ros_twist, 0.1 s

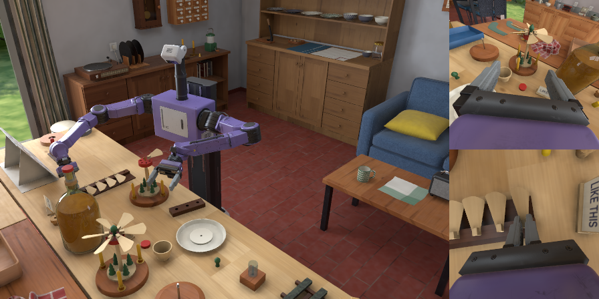R 669 -204 789, 13 58 -80, 98 -19 2, 11. L 608 358 981, 93 25 -27, 26 -97 0, 94. Base. Camera 1530 1360 1852, -72 -52 -47, -58 81 -1

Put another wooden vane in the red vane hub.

right_twist: {linear: {x: -0.008, y: 0.006, z: 0.090}, angular: {x: 0.00, y: 0.00, z: 0.00}}
right_gripper: {position: 0.007}
left_twist: {linear: {x: 0.000, y: 0.000, z: 0.000}, angular: {x: 0.00, y: 0.00, z: 0.00}}
left_gripper: {position: 0.094}
cmd_vel: {linear: {x: 0.000, y: 0.000}, angular: {z: 0.00}}
